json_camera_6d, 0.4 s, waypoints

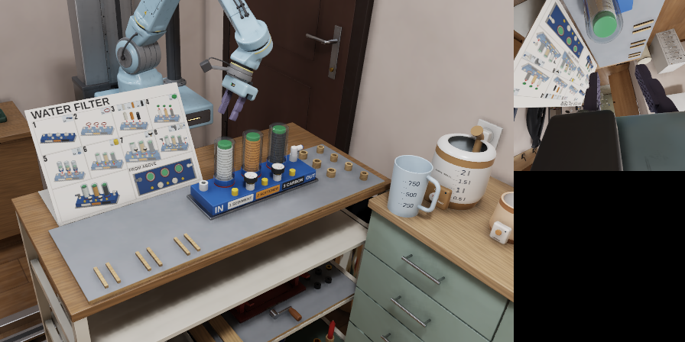R -87 -162 1286, -41 89 19, 55 41 -72, 47. Base. Camera 1584, 5 -86 -51
{"arm": {"position": [-0.087, -0.162, 1.286], "rotation": [0.723, 0.195, 0.663, 0.554, 0.409, -0.725], "gripper": 0.047}, "base": [0.000, 0.000, 0.000]}

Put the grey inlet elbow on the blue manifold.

{"arm": {"position": [-0.008, -0.189, 1.387], "rotation": [0.923, 0.219, 0.316, 0.267, 0.229, -0.936], "gripper": 0.055}, "base": [0.000, 0.000, 0.000]}
